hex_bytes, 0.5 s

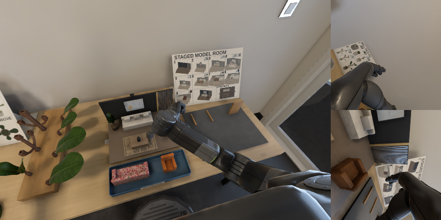R 89 566 423, 69 69 20, -28 0 96, 96, tips 15 -12 123, 24 106 124, 7 106 126, -10 40 66, -21 39 59. L -532 286 54, 35 -13 93, 94 4 -35, 96, tips 15 12 123, 21 -106 124, 4 -106 125, -13 -107 122, -28 -104 102. Base. Head -14 50. Camera 664, 0 77 64, 100 0 0

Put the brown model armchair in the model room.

54C800984800800800003800800800800800800800800800800800800800800800800800800800800800000800800800800800800800800800800800800800800800800800800800800
